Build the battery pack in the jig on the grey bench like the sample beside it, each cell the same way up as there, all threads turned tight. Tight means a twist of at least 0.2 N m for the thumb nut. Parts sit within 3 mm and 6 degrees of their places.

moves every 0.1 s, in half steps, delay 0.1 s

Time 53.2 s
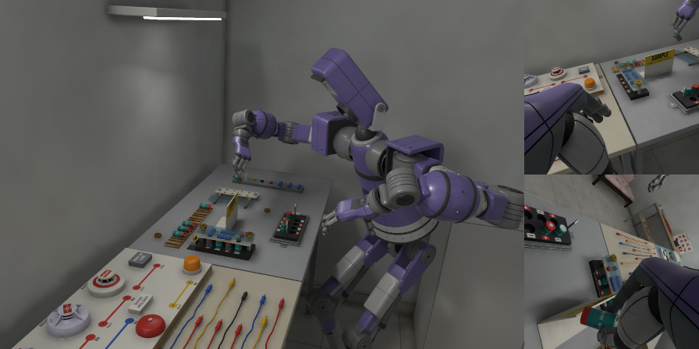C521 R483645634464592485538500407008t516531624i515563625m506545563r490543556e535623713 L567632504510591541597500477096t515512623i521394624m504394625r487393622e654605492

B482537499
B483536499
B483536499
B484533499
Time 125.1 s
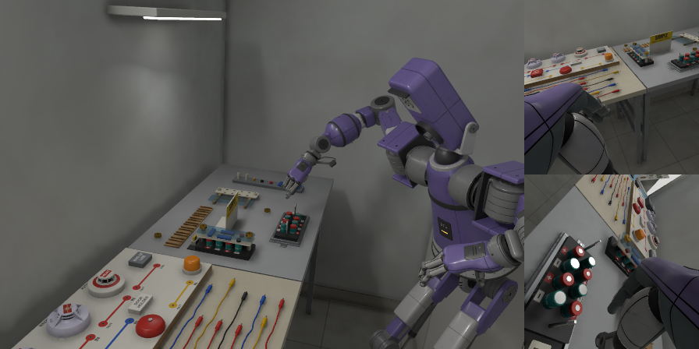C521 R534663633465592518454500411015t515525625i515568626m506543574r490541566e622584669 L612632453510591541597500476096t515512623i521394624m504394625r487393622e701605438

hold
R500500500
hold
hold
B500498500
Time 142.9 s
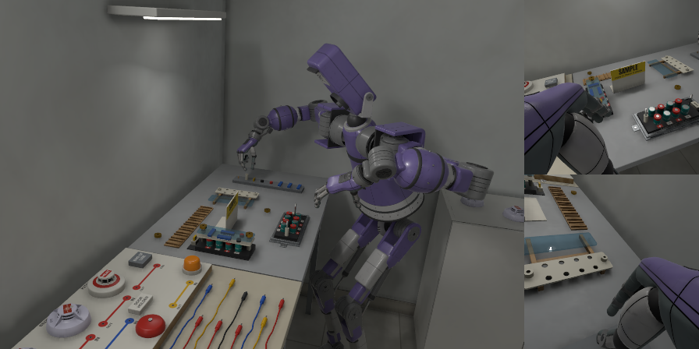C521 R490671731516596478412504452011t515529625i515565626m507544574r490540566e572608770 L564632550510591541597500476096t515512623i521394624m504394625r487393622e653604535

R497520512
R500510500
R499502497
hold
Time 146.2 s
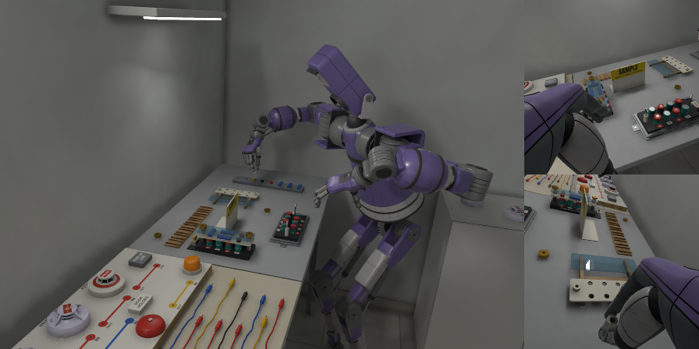C521 R500665711521597484443499418001t515534624i516557626m507544565r490541558e570610770 L564632550510591541597500476096t515512623i521394624m504394625r487393622e653605535

R562478372498420499500e403498482
R562480368498418499500
R563484370500418500500i501492497m500501499r499501499
R563486370498418499500
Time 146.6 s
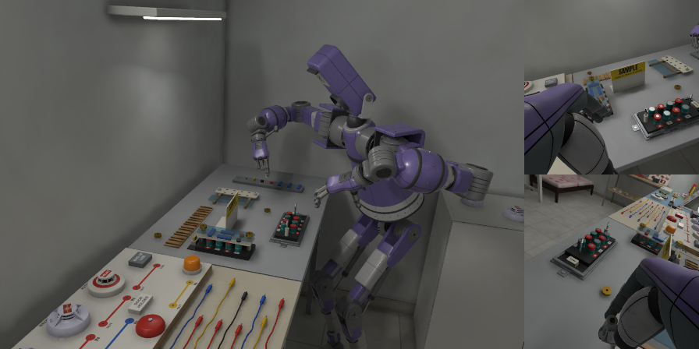C521 R514661685526597500500500400002t515534624i516557625m507544563r490542556e550609766 L564632550510591541597500476096t515512623i521394624m504394625r487393622e653605535

R563488370498418499500
R565492371498420499500e350482375
R565496371498420499500
R564500373498420499500
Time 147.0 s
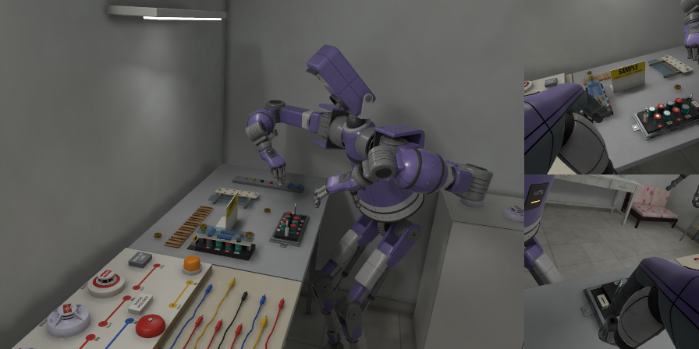C521 R527659658522596515557500418002t515534624i516557625m507545562r489543555e518606745 L564632550510591541597500476096t515512623i521394624m504394625r487393622e653605535

R563504379498426499500
R553514403498440499500
R537522433498458499500e474508383
R517524466497478501500
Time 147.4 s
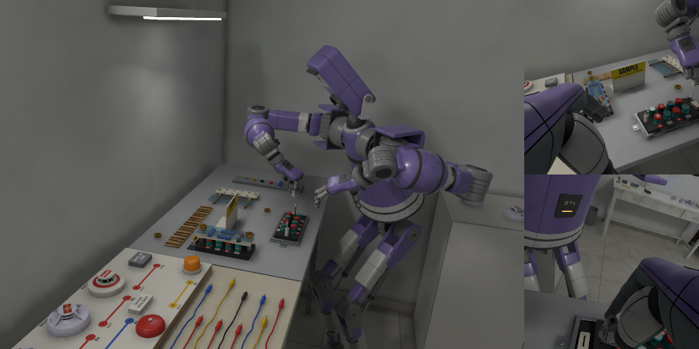C521 R539661636513596523589499455002t515534624i516557625m507545562r489543555e499606708 L564632549510591541597500476096t515512623i521394624m504394625r487393622e653606535

R505520489
R500512500
R499504502500502500500
hold
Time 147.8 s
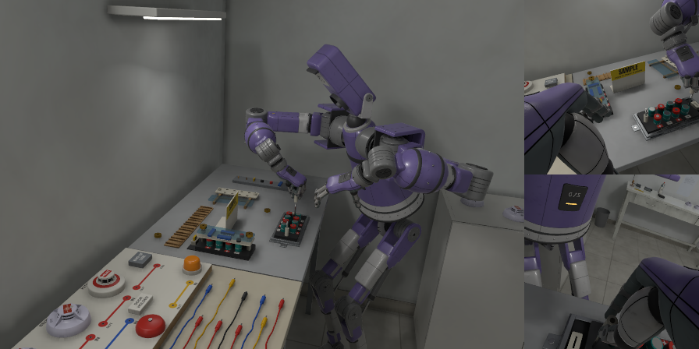C521 R540664633511597523592500460002t515534624i516557625m507545562r489543555e497608699 L564632550510591541597500476096t515512623i521394624m504394625r487393622e653605535

hold
hold
R500500504494500499500t502509497
R501500507490500498500
R502504505492500499500
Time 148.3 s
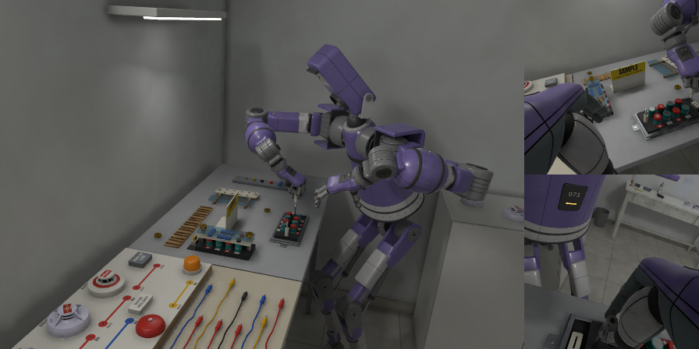C521 R540664633511597522592499460002t515534624i516557625m507545562r489543555e497608701 L564632550510591541597500476096t515512623i521394624m504394625r487393622e653605535

R501506503
R500504500
R500504500
R500504500
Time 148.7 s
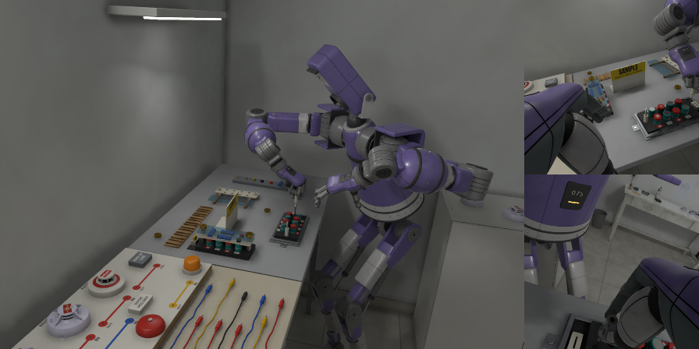C521 R541665634512598519592497460002t516535624i516557625m507545562r489543555e498609703 L564632550510591541597500476096t515512623i521394624m504394625r487393622e653605535

R500506500
hold
R500504500
R500504500
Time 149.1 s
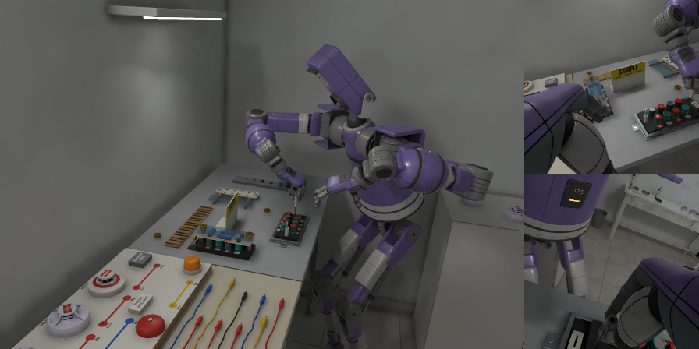C521 R541666634511598519592497460002t516535624i516557625m507545562r489543555e498610703 L564632550510591541597500476096t515512623i521394624m504394625r487393622e653605535

R500506500
hold
hold
hold
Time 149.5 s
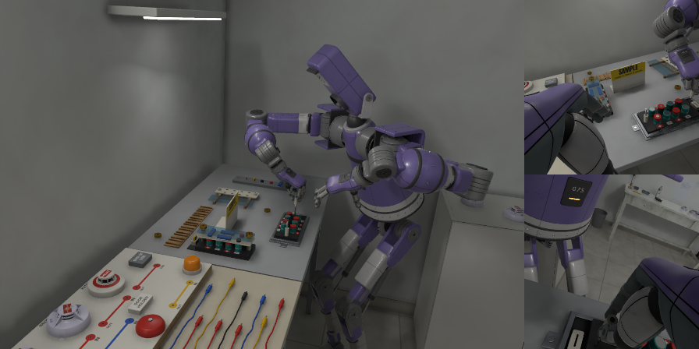C521 R541667634512598519592497460002t516535624i516557625m507545562r489543555e498610703 L564632550510591541597500476096t515512623i521394624m504394625r487393622e653605535

R500512500
R500524500
R500530500
R500528500
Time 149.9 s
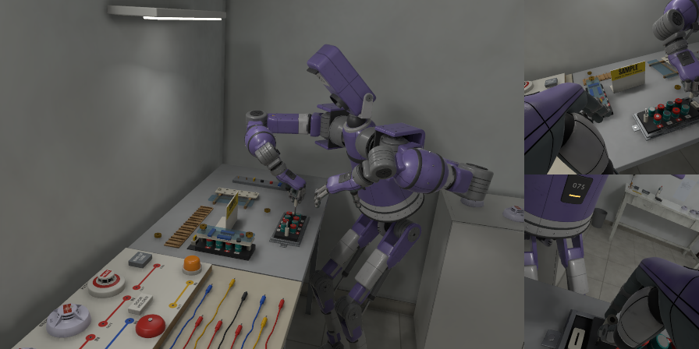C521 R541669634512598519592497460002t516535624i516558625m507545562r489543555e498612703 L564632550510591541597500476096t515512623i521394624m504394625r487393622e653605535

R500528500
R500530500
R500530500e500508496
R500528500
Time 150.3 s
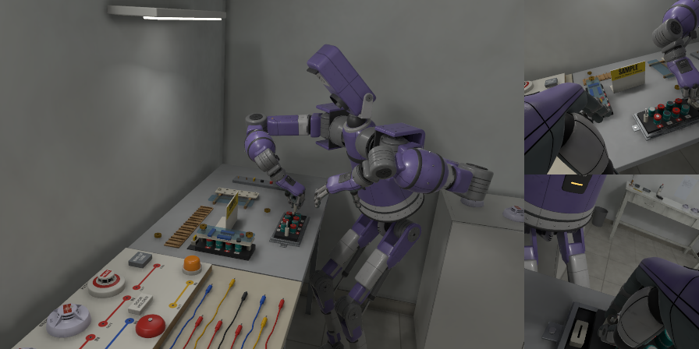C521 R541676634512598519592497460002t516535624i516557625m507545562r489543555e498615702 L564632550510591541597500476096t515512623i521394624m504394625r487393622e653605535

R500520500
R500512500t500508498
R500504500
hold
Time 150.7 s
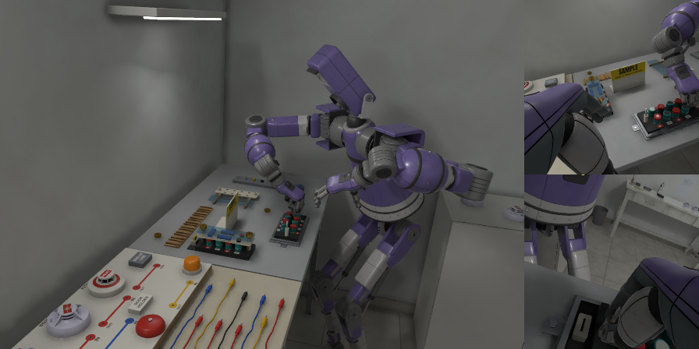C521 R541680634512598519592497460002t516535624i516557625m507545562r489543555e498617701 L564632550510591541597500476096t515512623i521394624m504394625r487393622e653605535

hold
Rt501506498i501494498
Rt500502499i500498499
Rt500499500i500501500
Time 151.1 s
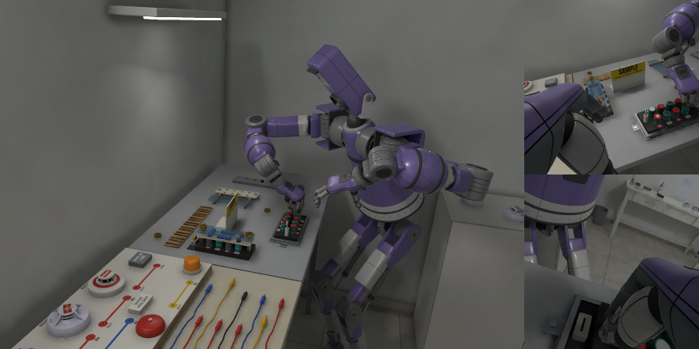C521 R541680634511598519592497460002t515534624i516557625m507545562r489543555e498617701 L564632550510591541597500476096t515512623i521394624m504394625r487393622e653605535

Rt500499500i500501500
Rt500498500i500502500
Rt500498500i499502500
Rt500496500i499504500
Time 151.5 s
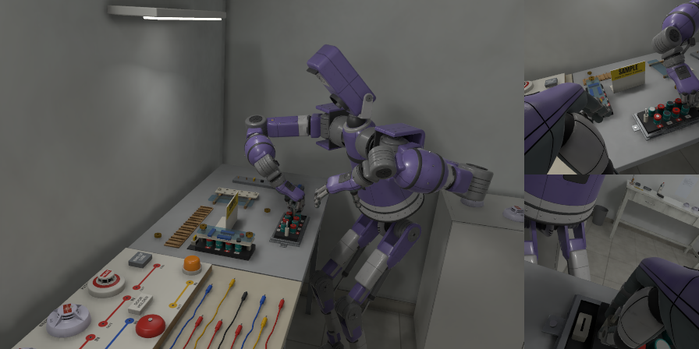C521 R541680634512598519592497460005t515533624i516559625m507545562r489543555e498617701 L564632550510591541597500476096t515512623i521394624m504394625r487393622e653605535

Rt500497500i499504500m500499503r500499503
Rm500499504r500499505
Ri500502500m499499508r501499505
Rm499500505r501499506
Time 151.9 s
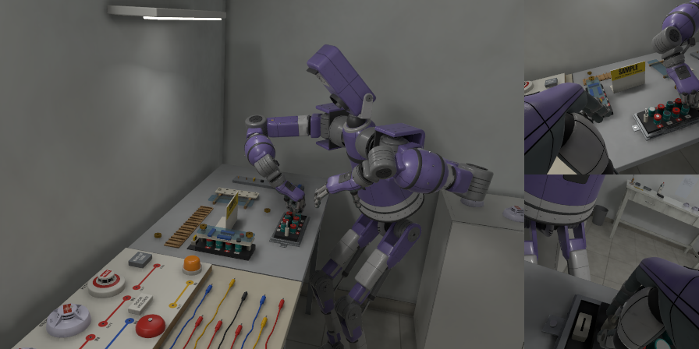C521 R541680634512598519592497460010t515529624i515564625m507544565r489542558e498617701 L564632550510591541597500476096t515512623i521394624m504394625r487393622e653605535

R500492500m499500504r500499505
R500482500m500500502r500499505
R500476500m500500502
R500476500m500500502
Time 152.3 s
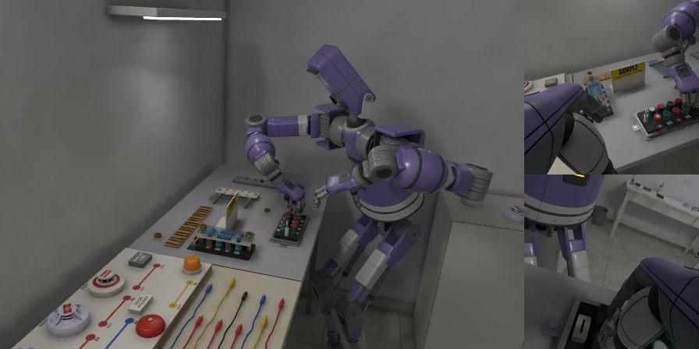C521 R541678634512598519592497460010t515529624i515565625m506544570r490541565e498616702 L564632550510591541597500476096t515512623i521394624m504394625r487393622e653605535

R498472499m500500502
R498468499m500500502
R500470500m500500502
R500476500
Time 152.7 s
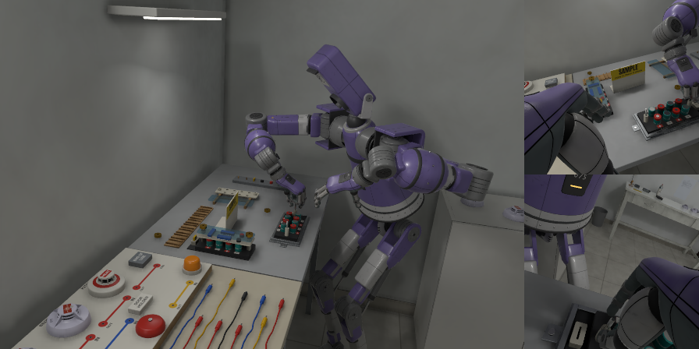C521 R541672634511598519592497460010t515529624i515565625m506544573r490540566e498613702 L564632550510591541597500476096t515512623i521394624m504394625r487393622e653605535

hold
R500496500
hold
hold
Rt500499500i500502500m500500501
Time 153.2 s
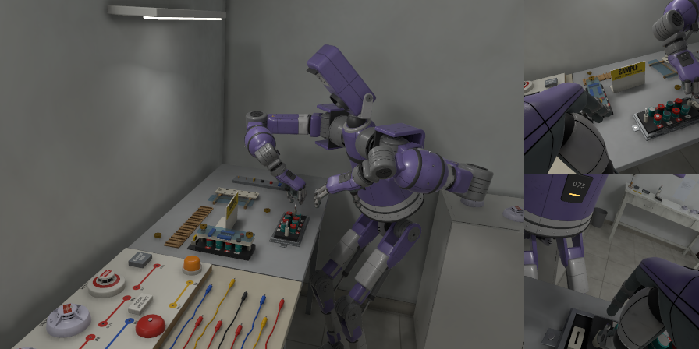C521 R541669634511598519592497460010t515529624i515565625m506544574r490540566e498612703 L564632550510591541597500476096t515512623i521394624m504394625r487393622e653605535

Rt500490502i500512502m499501512
Rt500476502i501525502m498513534
Rt500465500i504533500m499543547
Rt501468497i506527497m499557538
Ri507517496m502543518
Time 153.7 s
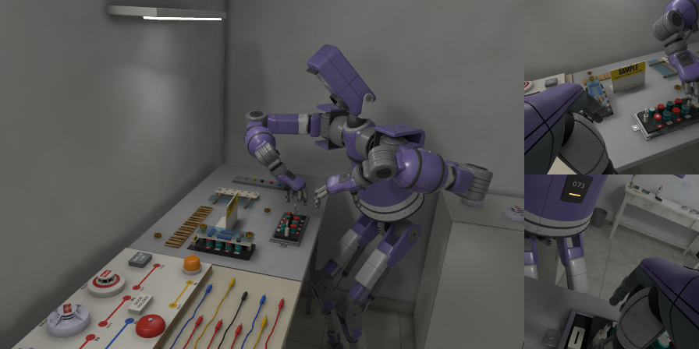C521 R541669634511598519592497460050t514507627i516589628m505556608r490540566e498612703 L564632550510591541597500476096t515512623i521394624m504394625r487393622e653605535

Ri505507498m502526502
Rm501511499
hold
R496494505500504500500t500505501i500496500m500493499
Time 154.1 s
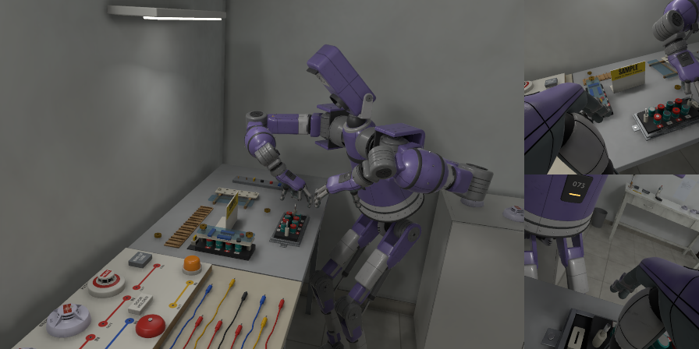C521 R541669634511598519592497460096t515488623i523603625m506604626r490540566e498612703 L564632550510591541597500476096t515512623i521394624m504394625r487393622e653605535

R484484515499510502500t500511502i500489501m500488500e504484530
R466476533497522503500t500514501i500490500m500488500e513478563
R442476555494536504500t500513500m500489500e529480605
R425480574494548504500t499509500i500494499m500495500e549488634
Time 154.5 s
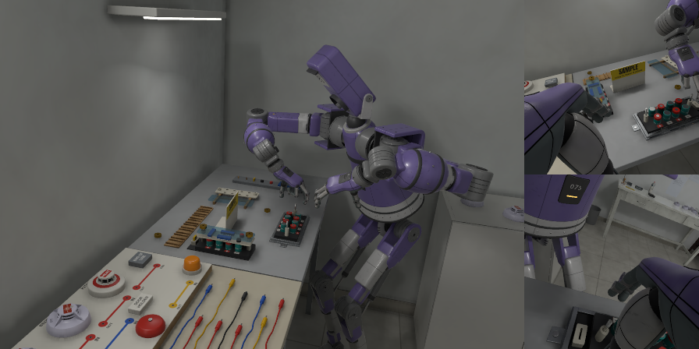C521 R537666637512598517588497452081t516498625i523593627m506595625r490540566e499609710 L564632550510591541597500476096t515512623i521394624m504394625r487393622e653605535

R413488586495558506500t499504500i500497500m500495500e567496638
R410494589497560507500t500502500i500496500e578498625
R408500592496562509500t500504500i500501500r500500499e584498610
R411504589498560510500t500501500i500499500r500499500
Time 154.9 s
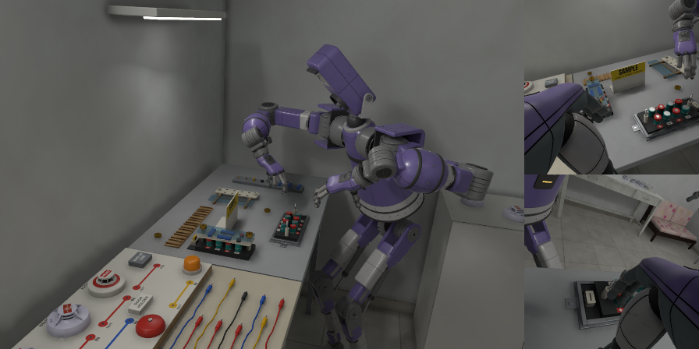C521 R519663654513599507562498422067t515506625i523589626m506588625r490540566e512608738 L564632550510591541597500476096t515512623i521394624m504394625r487393622e653605535

R409508590498560510500t500502500m500498500r500500499
R408514588500560511500t500499500i500498500m501500500r500500501
R409522586500560509500
R415534582502556510500m500501500
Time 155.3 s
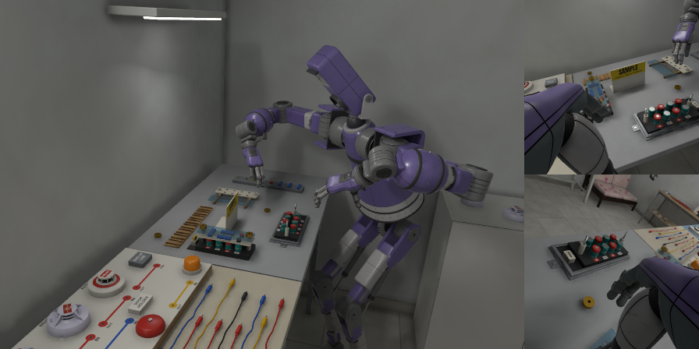C521 R499665672507600500523498403064t515508625i523588626m506586625r490540566e529609755 L564632550510591541597500476096t515512623i521394624m504394625r487393622e653606535

R421546578502552510500t500499500
R440552561503542508500
R461554537502526505500
R482546516503512503500
